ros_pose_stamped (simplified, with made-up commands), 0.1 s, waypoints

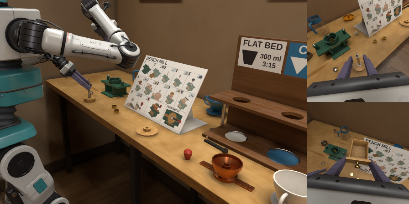R 516 -171 311, 64 -4 -77, -5 -100 0, 87. L 476 35 87, 49 -52 -70, -73 -68 0, 42. Base. Camera -395 -1030 492, 76 55 -34, 59 -81 3
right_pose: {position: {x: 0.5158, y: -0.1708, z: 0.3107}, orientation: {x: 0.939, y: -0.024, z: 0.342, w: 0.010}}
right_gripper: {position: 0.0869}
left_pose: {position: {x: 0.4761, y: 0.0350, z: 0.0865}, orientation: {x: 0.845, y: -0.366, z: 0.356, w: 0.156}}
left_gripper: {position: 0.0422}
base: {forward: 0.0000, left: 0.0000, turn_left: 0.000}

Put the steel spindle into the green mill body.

right_pose: {position: {x: 0.5159, y: -0.1707, z: 0.3107}, orientation: {x: 0.939, y: -0.028, z: 0.343, w: 0.012}}
right_gripper: {position: 0.0780}
left_pose: {position: {x: 0.4763, y: 0.0354, z: 0.0865}, orientation: {x: 0.848, y: -0.360, z: 0.357, w: 0.155}}
left_gripper: {position: 0.0000}
base: {forward: 0.0000, left: 0.0000, turn_left: -0.001}
